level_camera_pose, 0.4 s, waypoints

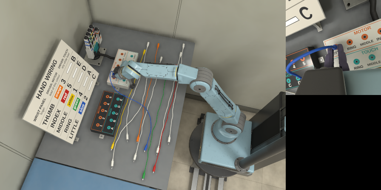R -140 1220 706, -59 76 26, 40 0 92, 10. Base. Camera 1296, 1 90 43, 100 -1 0
R465805427441576526540500592010 B500500500

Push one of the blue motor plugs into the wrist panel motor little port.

R465808427441576526540500592000
